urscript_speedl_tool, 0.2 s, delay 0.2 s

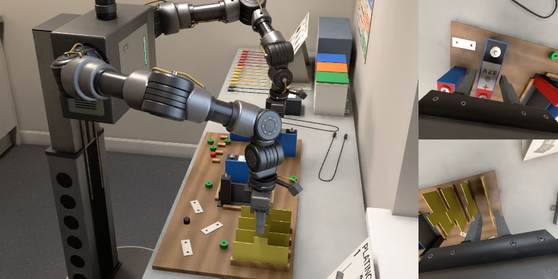R 127 851 1106, 0 100 0, -19 0 -98, 28. L 241 891 1725, 0 100 0, -18 0 -98, 52. Base. Camera 1009, 0 48 88, 100 1 0

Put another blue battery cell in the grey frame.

speedl(in_tool([0.000, 0.000, 0.000, 0.00, 0.00, 0.00]), a=5) # right
rq_move(190) # right
speedl(in_tool([-0.005, 0.011, -0.032, 0.00, 0.00, 0.00]), a=5) # left
rq_move(255) # left
set_base([0.000, 0.000, 0.00])
